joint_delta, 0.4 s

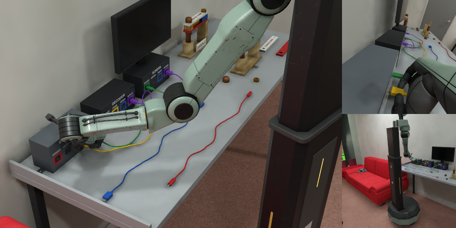R joints -54 28 58 -42 -101 142, 533 344 37, 40 2 -91, 12 -99 3, 3, tips 21 40 129, 24 70 132, 8 54 76, -13 52 68. Torso joints 720. Base. Camera -641 1056 1073, 60 -58 -56, -70 -72 0

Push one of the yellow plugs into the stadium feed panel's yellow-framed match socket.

R507514480505510506497t506527485i507472479m500500500r500499500 B500500500
